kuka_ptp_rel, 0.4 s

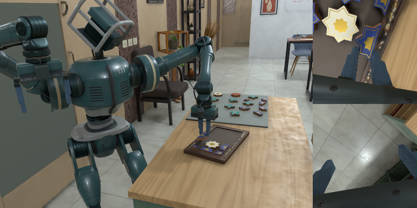R joints -25 135 46 93 -49 99 -147, 413 -291 1154, 0 0 -100, 0 100 0, 110. L joints -29 114 11 126 -84 62 -19, 340 345 861, 1 1 -100, -89 -46 -1, 22. Torso joints 328. Base. Camera 1202 -369 1384, -83 46 -32, 50 87 -5

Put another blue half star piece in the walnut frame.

L: PTP_REL {A1 -1.95, A2 1.02, A3 0.80, A4 0.32, A5 -0.61, A6 -1.34, A7 -0.43}
L: GRIP(0.0)
